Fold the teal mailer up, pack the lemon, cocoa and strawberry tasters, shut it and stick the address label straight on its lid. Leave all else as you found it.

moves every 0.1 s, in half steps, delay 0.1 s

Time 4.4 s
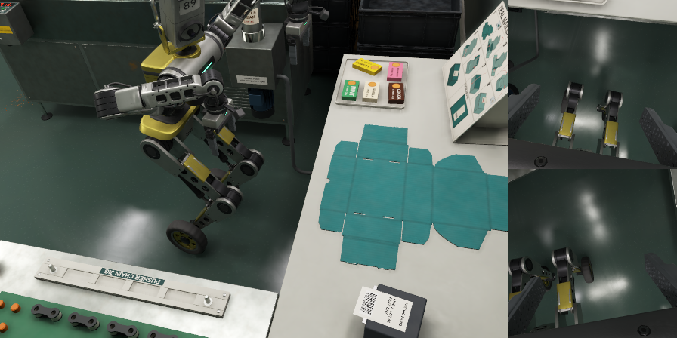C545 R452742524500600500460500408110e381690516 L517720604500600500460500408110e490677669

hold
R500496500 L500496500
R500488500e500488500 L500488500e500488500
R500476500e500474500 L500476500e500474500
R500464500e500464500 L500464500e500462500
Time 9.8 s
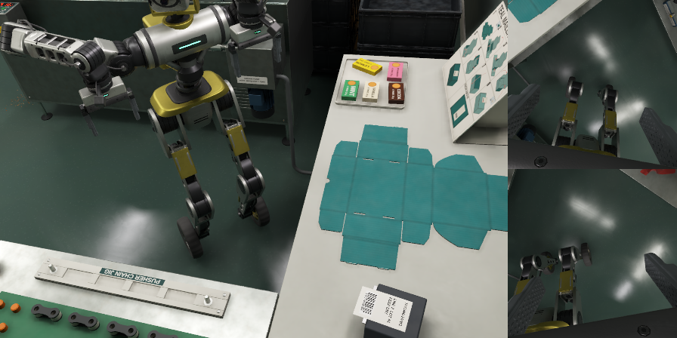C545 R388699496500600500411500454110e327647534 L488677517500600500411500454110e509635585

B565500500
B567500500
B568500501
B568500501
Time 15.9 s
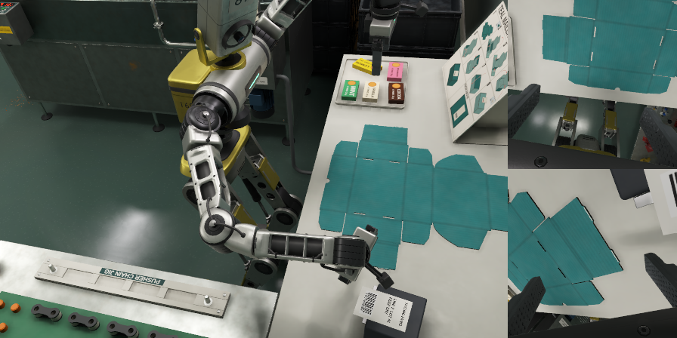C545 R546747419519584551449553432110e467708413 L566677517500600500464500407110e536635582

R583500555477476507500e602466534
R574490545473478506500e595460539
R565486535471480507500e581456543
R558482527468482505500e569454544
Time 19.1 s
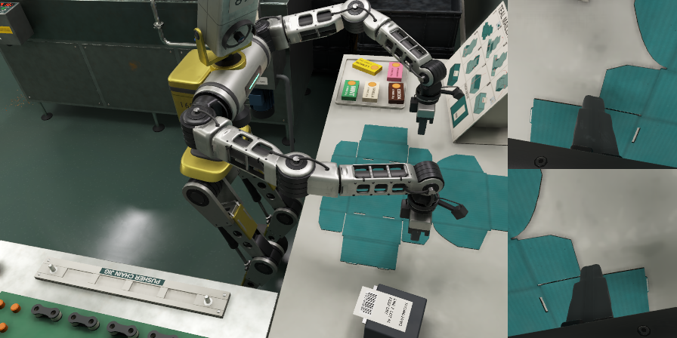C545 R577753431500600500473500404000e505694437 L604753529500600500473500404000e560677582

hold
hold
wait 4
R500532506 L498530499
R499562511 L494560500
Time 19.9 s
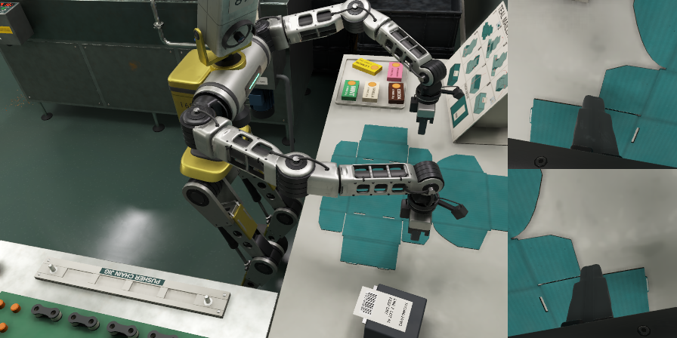C545 R577755431500600500473500404000e505695437 L604755529501600500473500404000e560678581

R499570511 L494570502
R500554508 L496554499
R503530510 L497530497
R503510510 L498510494
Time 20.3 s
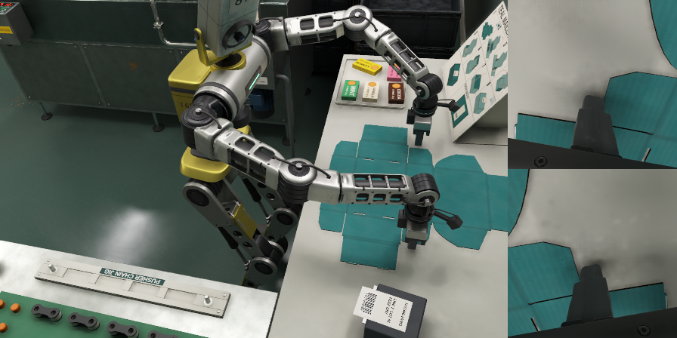C545 R577767433500600500473500404000e505701439 L603767529500600500473500404000e561684580

R503502512 L500502492
R504500513 L497500490
R503496512 L498500492
R503490510 L498500492
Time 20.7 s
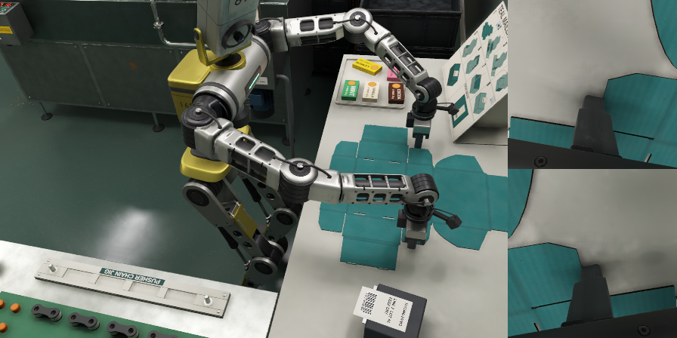C545 R577767434500600499472499404000e506701439 L603767528501600501473501404000e561685579

R503478512502498499500
R505470515
R506466519
R507466523e504476501
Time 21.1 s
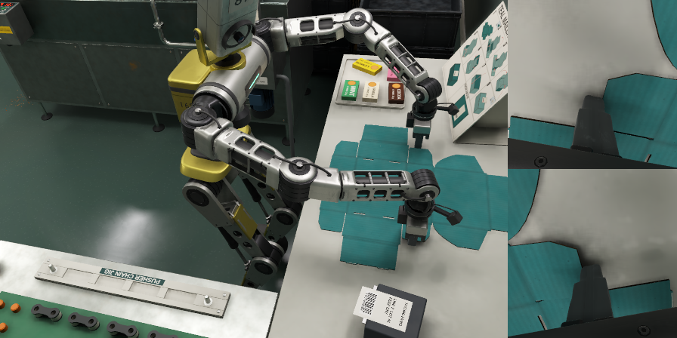C545 R577762435500600499473499404000e506699438 L603767528501600501473501404000e561685579

R510466533
R512470542
R516482556
R518494568
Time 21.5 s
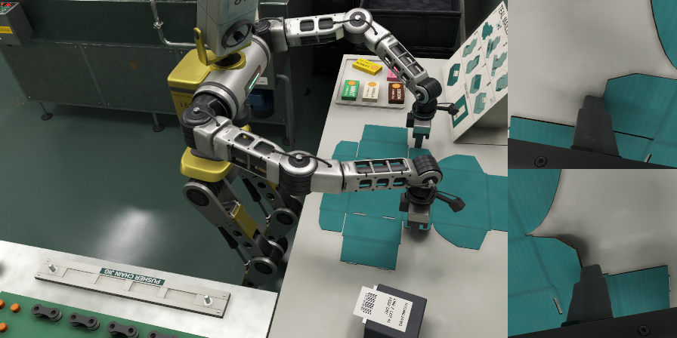C545 R579754441500600498472498404000e507694440 L603767528501600502473502404000e561685579

R521506579
R520502567
R517512566 L499500498498498501500
R516526562
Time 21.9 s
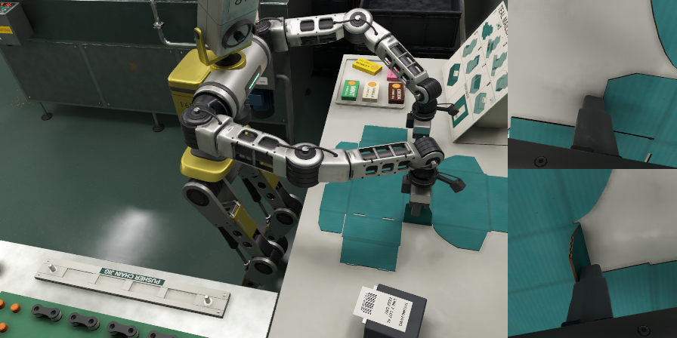C545 R583756456500600500473500404000e512696448 L603767527500600500473500404000e561685579

R515538550
R510542535
R506544519
R503536510
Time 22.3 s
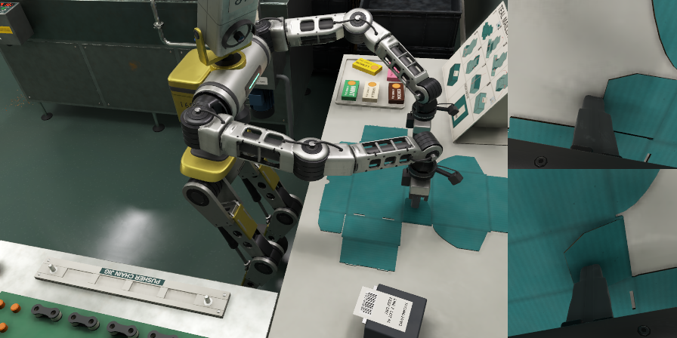C545 R586764465500600500473500404000e515700455 L603767527500600500473500404000e561685579

R501522504 L499500496
L500502494
L500498494
L500490492
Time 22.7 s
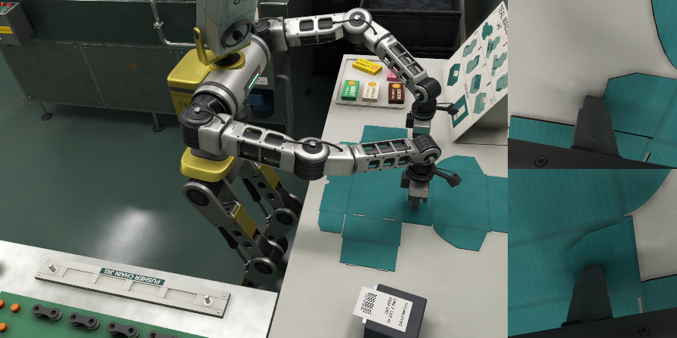C545 R586765465500600500473500404000e515701455 L603767527501600500474500404000e561685579

L499480490
L499474488
L497468484
L496468478
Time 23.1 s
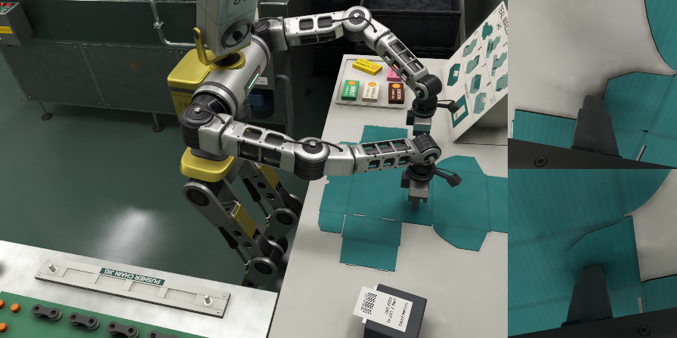C545 R586765465500600500473500404000e515701455 L602761526501600501474501404000e560682579

L493470471
L491474461
L487482448
L483494434
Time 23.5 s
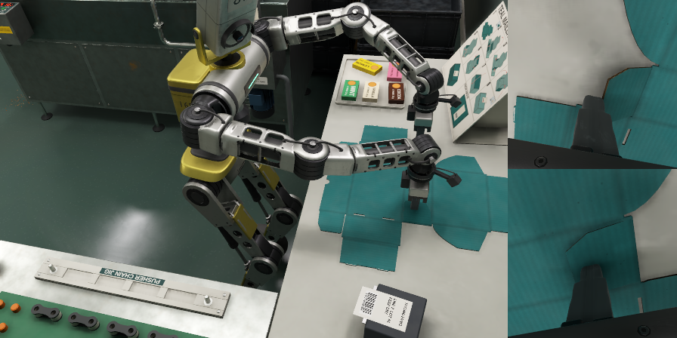C545 R586764465501600499473500404000e515701455 L601754522501600501474501403000e559679575

L479506423
L485506429
L487514435
L486528439
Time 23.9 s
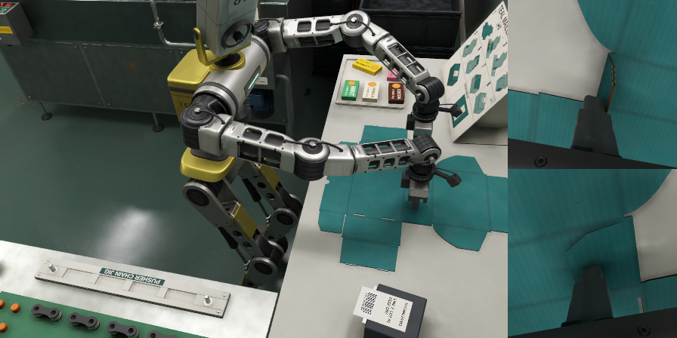C545 R586764465500600500473500404000e515701455 L597755505500600500473500404000e557683562

L490540451
L493546462
L498546478
R501514504 L499532490
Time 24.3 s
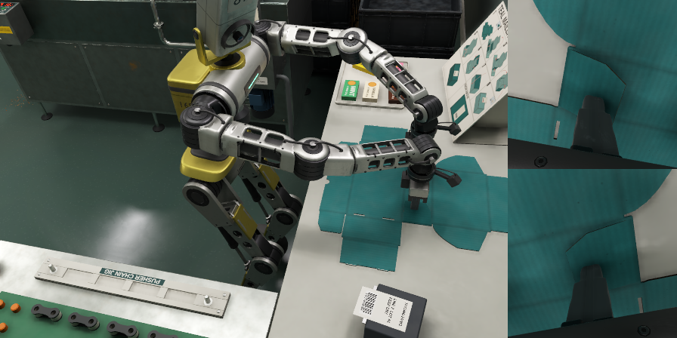C545 R586765465500600500473500404000e515701455 L594764497500600500473500404000e554690553

R500478500 L502482501
R499438496e496462480 L505436509
R494410479e491448469 L507408525
R485414469e487452462 L502414535
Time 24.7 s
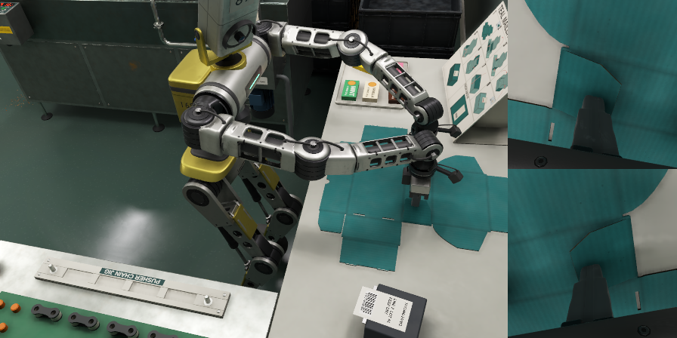C545 R586756464500600500473500404000e514694452 L595756498500600500474500404000e555683558

R460446478 L478448538e510442555
R434476495 L446478537e508442562
R409496496 L423496550e506446575
R393506490 L412506563
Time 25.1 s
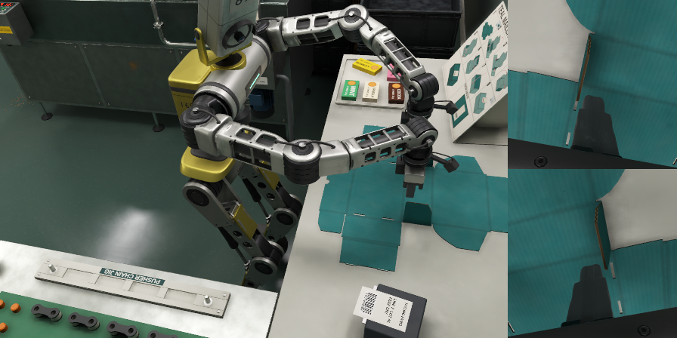C545 R572746460501600500473500404000e504690435 L585746508501600500474500404000e557670572

R385518478 L413518578
R381528464 L417528591
R376536455 L416536602e495496597
R376540453 L416538604e494512600
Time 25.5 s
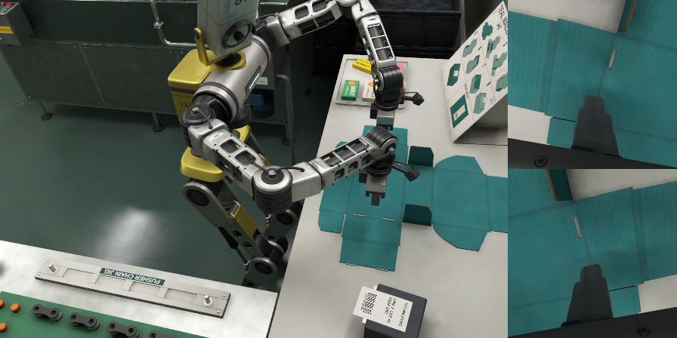C545 R546751453501600500473500404000e483692418 L567751528501600499474500404000e556665592

R389536458 L425534591e494530592
R408530465 L437528575e492534578
R441520478 L460520549e493526552
R474508491 L483510522
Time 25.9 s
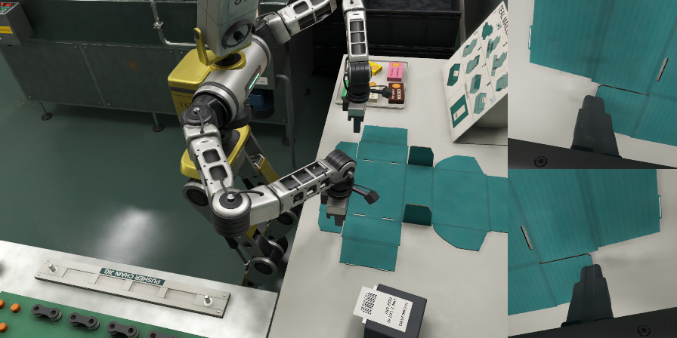C545 R526757446501600500473500404000e464694410 L554757544501600499474499404000e555671609

hold
hold
hold
hold
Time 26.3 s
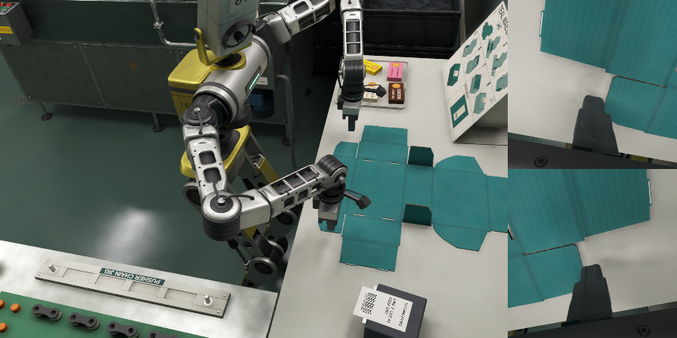C545 R526757446500600500473500404000e464694410 L553757544500600500474500404000e555671610

hold
L501502502
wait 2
R500504500 L501504498
R500524500 L500522492
